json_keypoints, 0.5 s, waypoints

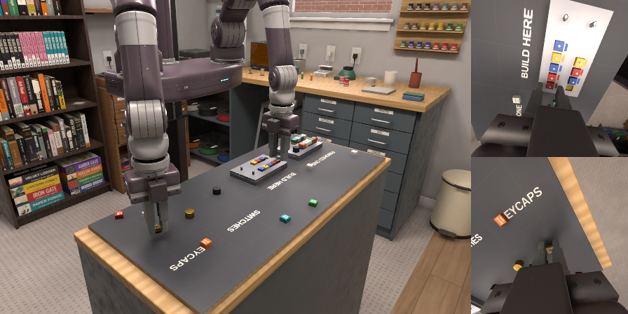R 424 -427 886, 1 -1 -100, -38 -93 0, 14. L 413 22 898, 0 0 -100, -100 0 0, 27. Base. Camera 917 -755 1283, -60 69 -40, 75 66 1
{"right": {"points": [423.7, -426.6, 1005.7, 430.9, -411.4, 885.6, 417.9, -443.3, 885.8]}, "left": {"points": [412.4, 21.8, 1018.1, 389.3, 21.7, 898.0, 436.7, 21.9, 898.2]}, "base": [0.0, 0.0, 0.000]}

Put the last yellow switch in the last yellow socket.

{"right": {"points": [412.6, -334.6, 1034.3, 413.1, -324.4, 914.3, 413.3, -344.8, 914.3]}, "left": {"points": [433.3, 61.3, 1047.0, 410.0, 61.5, 926.9, 457.4, 61.7, 927.1]}, "base": [0.1, -0.2, 0.000]}
